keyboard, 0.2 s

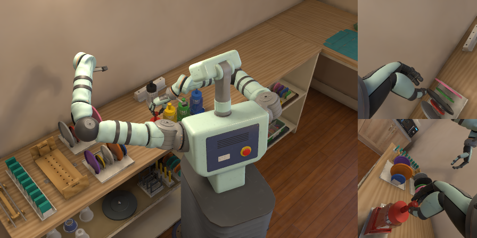R -106 1191 1329, -23 97 4, -95 -22 -22, 10, tips 12 26 104, 19 50 105, 5 49 104. L -406 1020 1327, 0 100 0, 49 0 -87, 16, tips 13 -25 104, 20 -54 105, 5 -54 105. Base. Camera 1361, 0 68 73, 100 0 0

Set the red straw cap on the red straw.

R> a1 f4 w1 j1 x10
